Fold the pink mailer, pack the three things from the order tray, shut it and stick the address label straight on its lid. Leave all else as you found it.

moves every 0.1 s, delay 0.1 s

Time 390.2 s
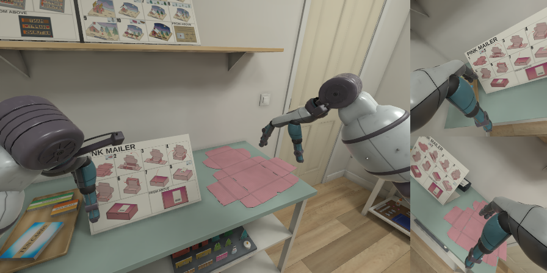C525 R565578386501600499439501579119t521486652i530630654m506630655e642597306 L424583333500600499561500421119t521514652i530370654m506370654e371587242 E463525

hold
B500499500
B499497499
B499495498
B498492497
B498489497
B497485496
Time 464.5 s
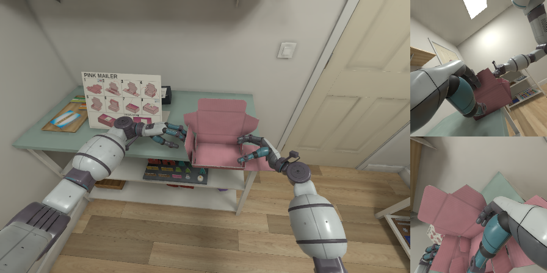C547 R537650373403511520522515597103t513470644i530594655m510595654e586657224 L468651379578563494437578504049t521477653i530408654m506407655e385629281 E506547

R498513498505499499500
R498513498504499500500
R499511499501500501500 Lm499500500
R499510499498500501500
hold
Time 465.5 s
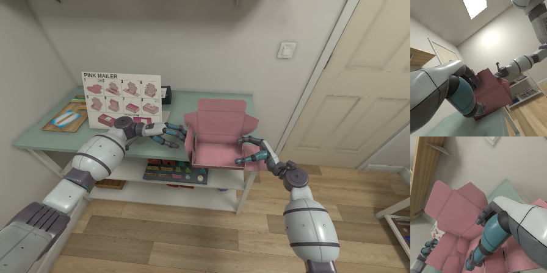C547 R537652373403511522522497597085t520487652i530589655m510594654e580659222 L468651379577563494437578505048t521477653i530408654m505408654e385629281 E506547

R495512501499499501500t500512501i500494500m496488500
R494513500499499500500t499511500m496494500 Lm501500501
R495514500499499500500t498511500m496494499
R496514500500499501500t497510500m497494499
R495515501500499501500t496510499e497501500
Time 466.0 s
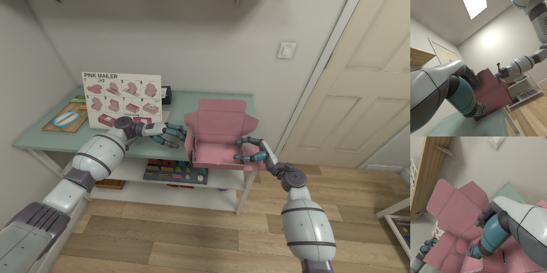C547 R536653373403511523522491597058t525507654i530583655m509588655e577659223 L468651379578563494437578505048t521477653i530408654m506408655e385629282 E506547

R495515501500499501500t496510499e501500500
R496516501500499501500t495510500e503499500 Lm500500499
R495516501501499502500t494509500e501500500
Rt494509500 Lm499500499
R497515500498499502500
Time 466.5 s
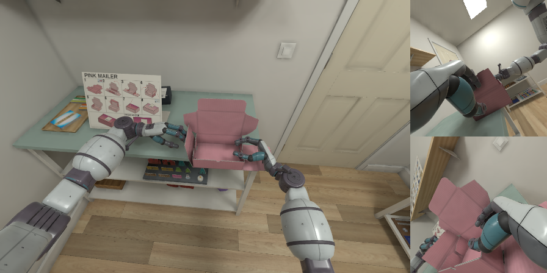C547 R535654374403511523522485596037t528526654i530582655m509585655e579659224 L468651379577563494437578505048t521477653i530408654m506408654e385629282 E506547

Rt493505500
Rt494500500i500499500m497499500
Rt495508498i500493498m497496499 Lm500499501
R497514501t496515496i499489497m497492498 L502500502500500501500
L511494500501499503500
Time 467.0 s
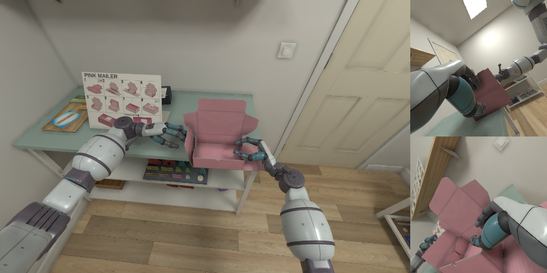C547 R535654374403512523521484596025t527536653i530578654m509585655e579659224 L468651379577563494437578505048t521477653i530408654m505408654e385629282 E506547

Rt496506498i500497499m497493498 L521489498501499505500
Rt496499500i500503501m497495499 L528489498500499505500
Rt495495501i500505501m497496499 L529492499
Rt495493502i500505502m497497500 L529499500500500501500
Rt495493502i500504501m497498500 L527505500e509504504
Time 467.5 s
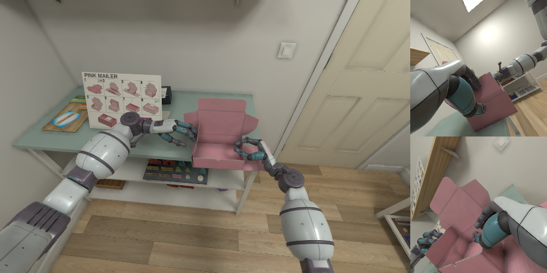C547 R535654374403511523522484596015t526544651i529576653m509583654e579659224 L479646377573568495432573504047t521477653i530410654m505408655e385629282 E506547

Rt495493502i500503501 L518506501e506502503
Ri500502500 L508504501e502501501
Rt496494501i500502500 Li500498501e501501500
Rm497498500
Rt495494501
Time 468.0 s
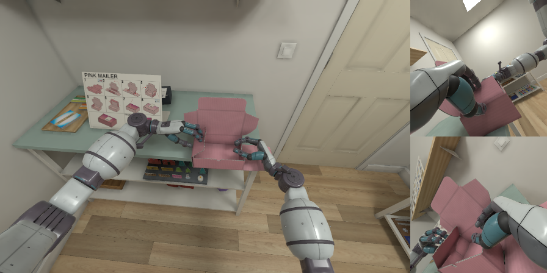C547 R534654374403511523521484597021t526540652i529580654m509583654e579659224 L485647377573568495432574505048t521477653i530408655m506408655e388630283 E506547

Li500499500m501499500
Rm497498500 L503502502500500505500
Ri500501500 L506503502500499513500
L507503502501499518500
Rt495495500 L506503502501500520500m499501500
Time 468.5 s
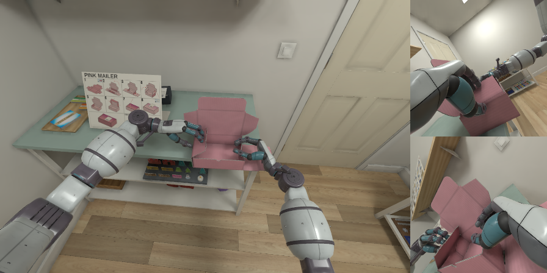C547 R534654374403511523521485597023t526539653i529581654m509584655e579659224 L486648377565576496425565505049t521477653i530407655m506407655e386628284 E506547

L503503503501500520500i500501500
L502502505501500520500i500502499
L501503505502500520500
L501503505502500520500
L502509506501500517500
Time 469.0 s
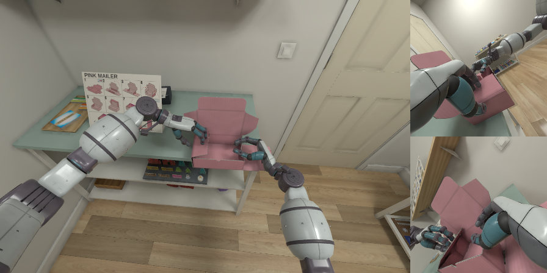C547 R534654374403511523521485597023t527539653i529582654m509584655e579659224 L486649378535594498407535506049t521477653i530408654m506407655e381617292 E506547

L504518509500500512500
L504526509500500509500m500502500e508497510
L501529507500499509500
L498527506501499511500m500501500
L498526504501500516500
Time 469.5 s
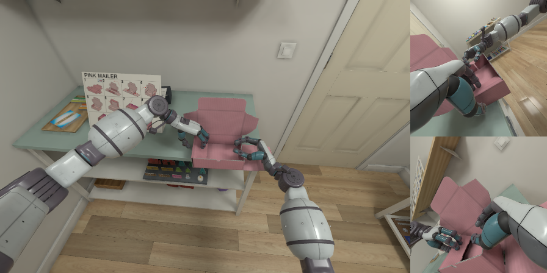C547 R534654374403511523521485597024t527538653i529582654m509584655e579659224 L485659380516599499401516506048t521477653i530408654m506408654e384613299 E506547

L498519503501500515500i500500501
L499510502
hold
hold
Li500502500
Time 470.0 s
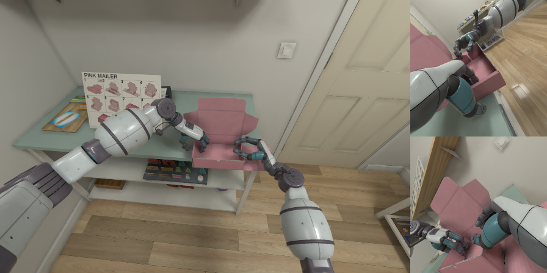C547 R534654374403511523521485597024t527538653i529582654m509584655e579659224 L484665380501600500400501506049t521477653i530407655m506407654e386611302 E506547

hold
L501502502t500499500
L502502502t500496500m501500500
L504502502t500495500
L504502502
Lt500496500m499500500
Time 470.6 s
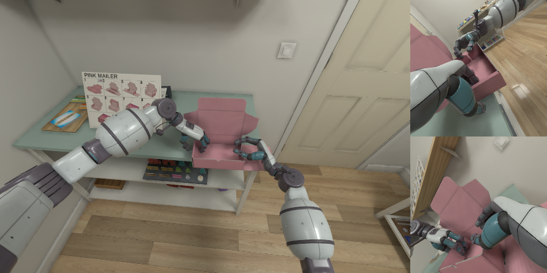C547 R534654374403511523521485597024t526538653i529582654m509584655e579659224 L485664380501600500400501506045t521473653i530408655m506407654e386611302 E506547

Lt500496500m499500500
hold
Lt500496500
hold
Lt500497500
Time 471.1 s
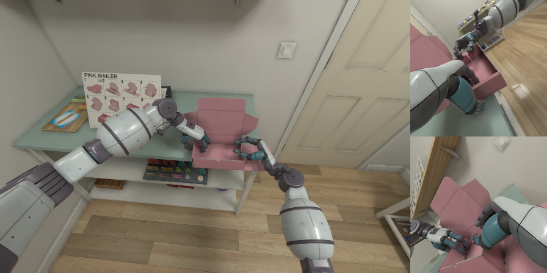C547 R534654374403511523521485597024t526538653i529582654m509584655e579659224 L485664380501600500400501506040t521468653i530408655m506407654e387611302 E506547

Lt500497500
Lt500497500
Lt500497500
Lt500497500
Lt500497500
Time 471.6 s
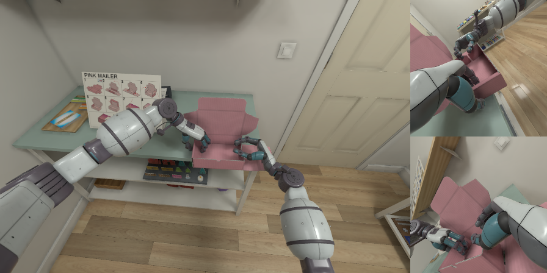C547 R534654374403511523521485597024t526538653i529582654m509584655e579659224 L485664380501600500400501506035t522463653i530408655m506407654e387611302 E506547

Lt500497500
Lt500497500
Lt500497500
Lt500497500
Lt499497500
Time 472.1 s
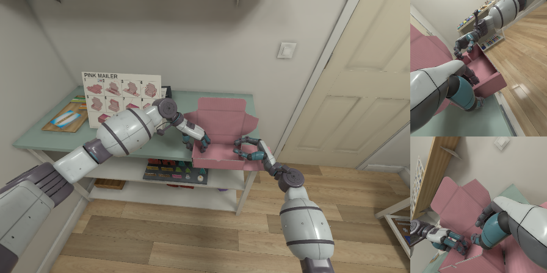C547 R534654374403511523521485597024t526538653i529582654m509584655e579659224 L485664380501600500400501506031t522459653i530408655m506407654e387611302 E506547

Lt499497500
Lt500497500
Lt500501500i500502500
Lt501494498i500507499m500503500
Lt502485494i500514497m500506498
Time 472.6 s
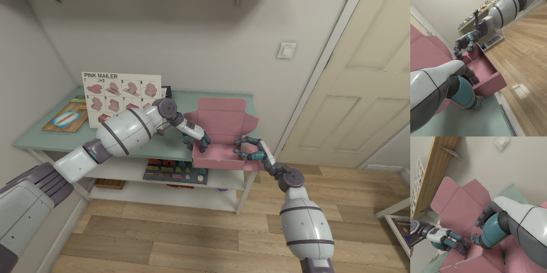C547 R534654374403511523521485597024t526538653i529582654m509584655e579659224 L485664380501600500400501506028t521456653i530408655m506407654e387611302 E506547

Lt503476491i500518496m501509498
hold
Lt502480492m500504499
L504501501t502481492i499510497m500503499
Lt502481493
Lt502482493m500502500
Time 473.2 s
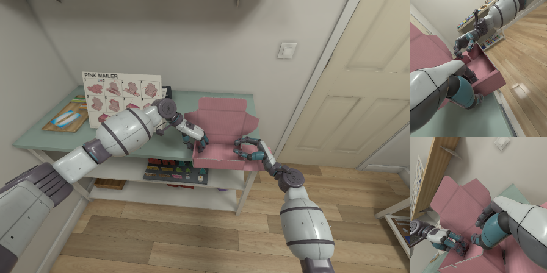C547 R535654374403512523521485597024t526538653i529582654m509584655e579659224 L485665380500600500400500506011t522449651i530418653m506417652e387611302 E506547

hold
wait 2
L504503501
L503505501
L502506501
L501507502m500502499
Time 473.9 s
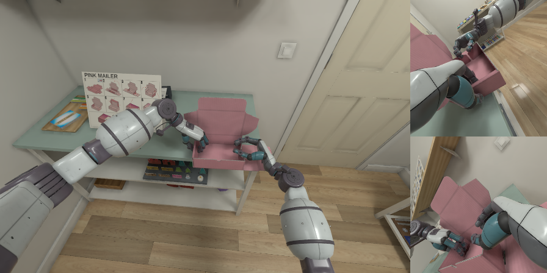C547 R534654374403511523521485597024t526538653i529582654m509584655e579659224 L484665380500600500400500506011t522449651i529418653m506417653e387612302 E506547

L500509502t502482493
L500510502
L500510501499500501500t501483493
hold
L501510502
hold
R500511499
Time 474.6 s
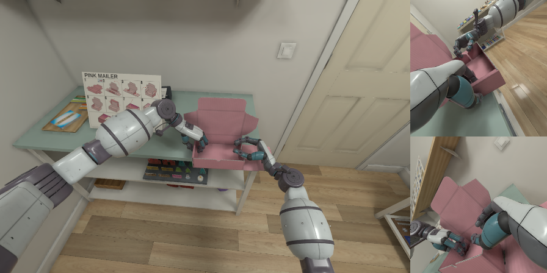C547 R534654374403511523521485597024t527538653i529582654m509585655e579659225 L484666381501600500400501506010t521447651i529417653m506416652e386612302 E506547

R498493494t495490501i500506501m497503500 Lt503483493i500512497m500502500
R495473487496499499500t495480501i500516501m497511500
R483467482495495489500t498477500i500521500m499512499
R471473479494490478500t499482500i500517500m499516499e552480506
R464482476493488473500e544480517 Li500512497m500503499
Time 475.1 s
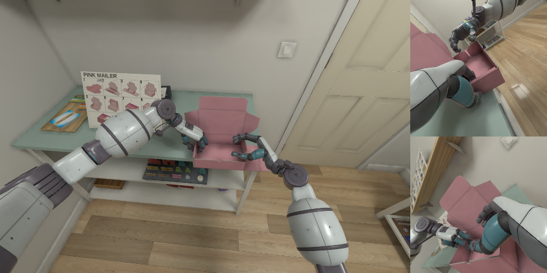C547 R529644367404523518515488598060t522517653i530600655m506596655e589656220 L484666380501600500400501506005t522443649i529419653m506417653e386612301 E506547

R462485476493487471500t500496500i500503500e532482526
R461486477493487471500 Lt501487495
R462488479493490473500m500501500
R465496484495501487500
R466503490499513502500
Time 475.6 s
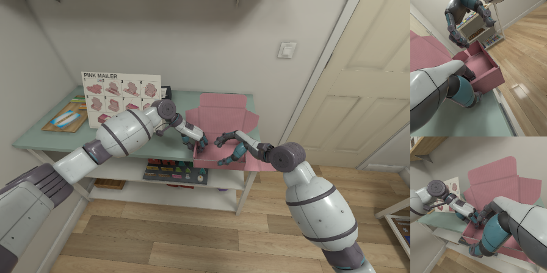C547 R511639354425566497493497600074t521511653i530605655m506605654e603648234 L484666380500600500400500506004t522443649i529419653m506417652e386612301 E506547

R466509493502521513500
R466508495504524517500
R466510496504526519500e418523440
R464512498504526519500e425513447
R461516506503520514500e441507470
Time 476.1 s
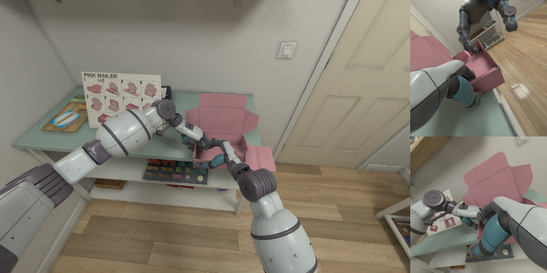C547 R494641353416545530532498595074t521511653i530605655m506605654e572661214 L484666381501600500400501506004t522443649i529419653m506417652e386612301 E506547

R460520513502513509500e458503492
R473521513501506505500e485501503
R490523506e506500502
R501524501e512500498
R501522499e506500496
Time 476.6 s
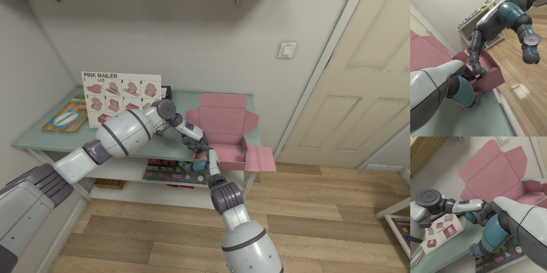C547 R481649357417534545547500588074t521511653i530605655m507605654e557662208 L484666380501600500400501506004t522443649i529419653m506417652e386612301 E506547

R500519499e502500496
Re500500497
R500514502m494500501
Rm493500501
Rm492500501
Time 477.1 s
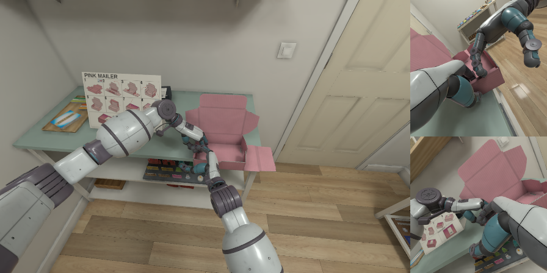C547 R481651357417533546547496588074t521511653i530605655m511606654e559662208 L484667381500600500400500506004t522443649i529419653m506417652e386612302 E506547

Lt502488495
R500507502t500504500i500497500m494497501 L500505500t501494498i500506499m500502500
R500497502t500507500i500493500m495493501 L501503500t500501500i500501500m501500500
R500484502t500510500i500490500m496490500e507500511 L501500501i500499500m500499500
R501473502t500502500i500499500m497499500e520499520 L501498501500500500500
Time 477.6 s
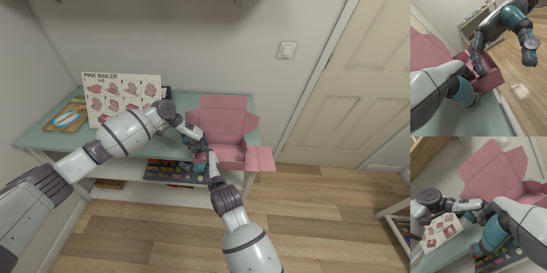C547 R481649357417534545547497588066t521515653i530600655m507603655e558662207 L484666380500600500400500506007t522445650i529418654m506417653e386612301 E506547

R518471497496497498500t501511499i500494499m499497499e535495519 L501489500t500500499i500499500m500498500
R542481490495493493500t501520497i500488498m500494499e546492509 L500480497t500501500i500499500m500498500
R561490491496486487500t500499500i500499500m500498500e561487510 L500473496t500507501i500494500m500495500
R567496500497480481500t499494501i500502501m500498501e572481523 L500473495t500520502i500488500m500490501
R568497508499477478500t499491501m500499500e570476534 L500474496t500526503i500486501m500487502
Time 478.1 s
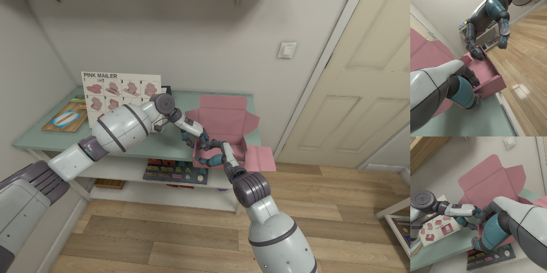C547 R498639354418547532535498594047t522527653i530592654m506596654e577660214 L484657380500600500400500506016t521449650i529413654m506412653e385609302 E506547

R568497511499476478500m500497500e557476535 L499475497t500524502i500489501m500489501
R567498510499475478500e556472536 L502480496499501501500i500495500
R566495509499475478500e565460540 L509482497i500499500m500499500
R562498506501474479500e567453535 L518489497t500503500i500501500m500501500
R556503502502473480500e558455527 L525496498i500502500m500502500
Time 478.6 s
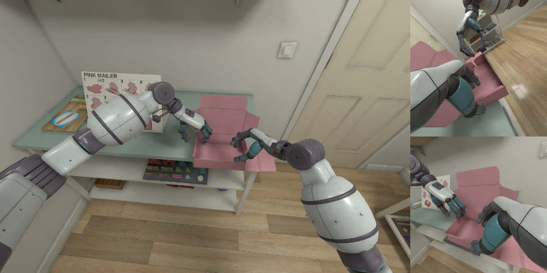C547 R533639357435576500492493599052t521522653i530594655m506594654e609646231 L486646378500600500400500506056t521477653i529401654m506400654e383605304 E506547

R547509496504471482500e545461519 L528500499i500503500m500502500
R540511492506470484500e534467514 L528501500i501503500m500503500
R536512489507469485500e527472512 L528499500i501503500m500503500
R535513487507469485500e522475511 L528501499500501501500m500503500
R534513488507469485500e518478510 L522507499i500502500
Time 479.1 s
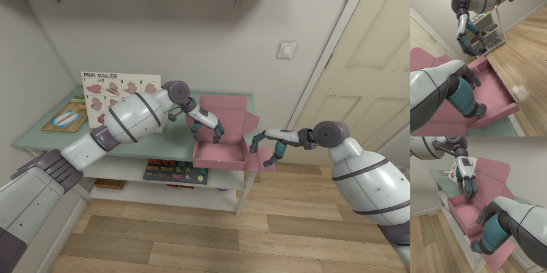C547 R556644353467593483441493581052t521522653i530594655m506594654e631627241 L501645377499600500400499506053t521478653i530405654m506404654e392606309 E506547

R532513488508469486500 L513515500
R524515488512470488500 L504524500m500501500
R514514488516471492500 L500528500
R509514488519471495500 L500528500
R507515489519471496500 L500529499
